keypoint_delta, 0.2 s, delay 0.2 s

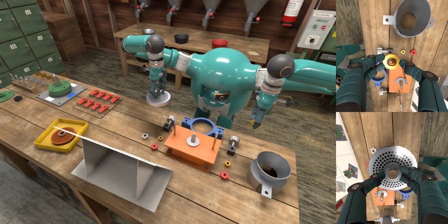R -51 485 697, 0 100 1, 45 -1 90, 29, tips 0 -22 145, 12 24 146, -12 23 147. L 342 482 496, 0 100 0, -45 0 -89, 30, tips 0 25 145, 12 -23 146, -12 -22 146. Base. Camera 726, 0 66 76, 100 1 0

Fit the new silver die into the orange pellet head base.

R536496466506500514493500487t500529486i500477491m500476490 L501499501506501513493501486t500490497i500508498m500508498 B500500500
